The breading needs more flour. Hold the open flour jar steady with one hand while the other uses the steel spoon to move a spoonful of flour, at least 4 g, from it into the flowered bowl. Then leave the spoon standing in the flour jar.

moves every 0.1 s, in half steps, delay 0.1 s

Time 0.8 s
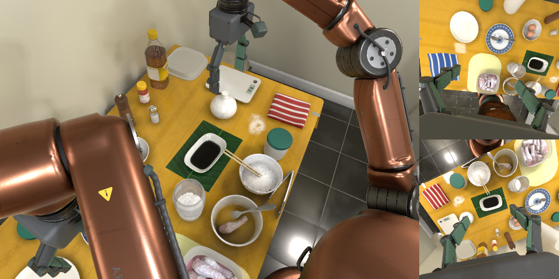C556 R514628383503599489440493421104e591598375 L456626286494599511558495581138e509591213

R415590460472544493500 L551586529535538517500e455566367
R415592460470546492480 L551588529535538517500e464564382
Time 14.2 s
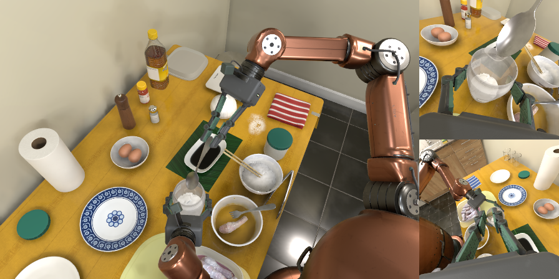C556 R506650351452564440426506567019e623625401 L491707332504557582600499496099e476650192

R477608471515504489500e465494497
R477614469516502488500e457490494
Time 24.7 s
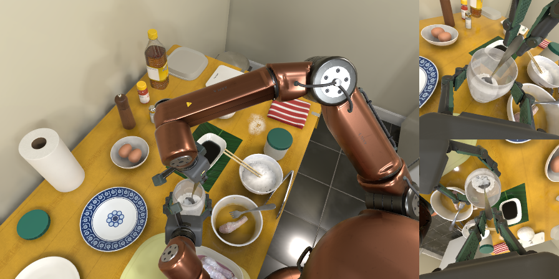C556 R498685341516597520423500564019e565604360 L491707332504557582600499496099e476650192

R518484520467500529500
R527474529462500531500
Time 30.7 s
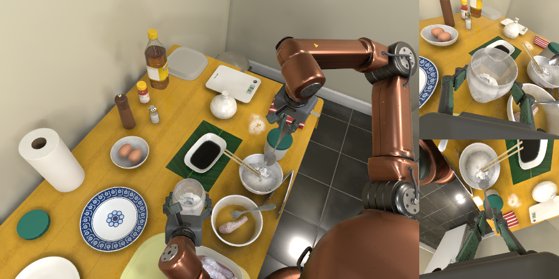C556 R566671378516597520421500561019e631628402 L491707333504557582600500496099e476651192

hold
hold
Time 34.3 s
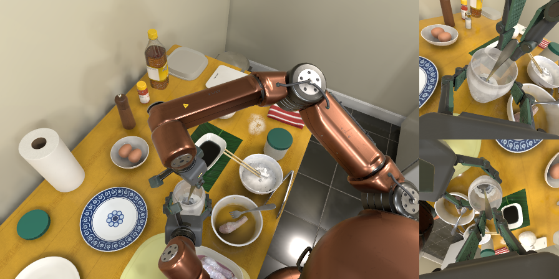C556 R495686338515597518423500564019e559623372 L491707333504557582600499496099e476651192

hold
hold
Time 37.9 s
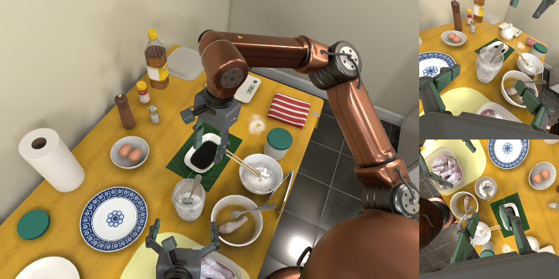C556 R504659348491599489423500564060e585621390 L490689307503557582600500496138e493630166

hold
hold
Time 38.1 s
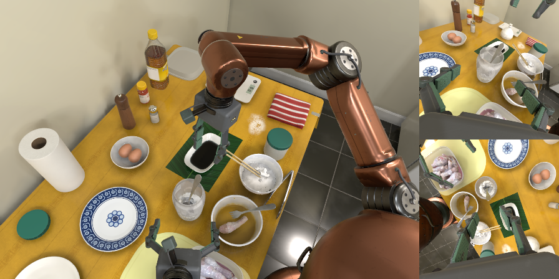C556 R504659348491599489423500564060e585621390 L490689307503557582600500496138e493630166

hold
hold
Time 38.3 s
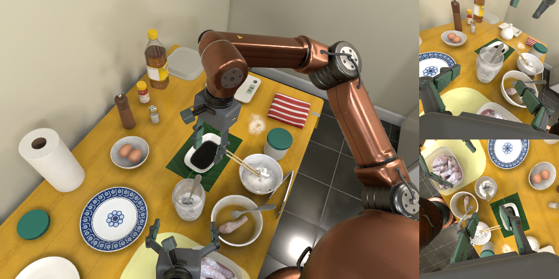C556 R504659348491599489423500564060e585621390 L490689307503557582600500496138e493630166

hold
hold
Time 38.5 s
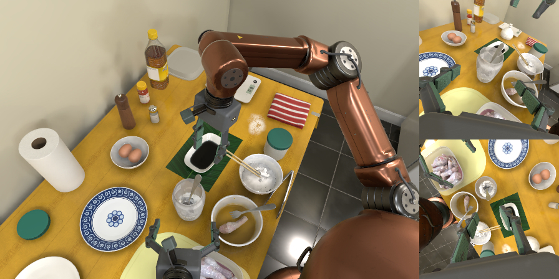C556 R504659348491599489423500564060e585621390 L490689307503557582600500496138e493630166

hold
hold
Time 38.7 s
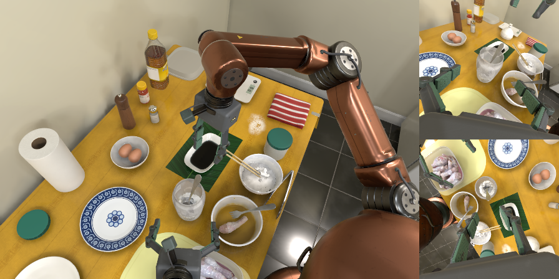C556 R504659348491599489423500564060e585621390 L490689307503557582600500496138e493630166

done
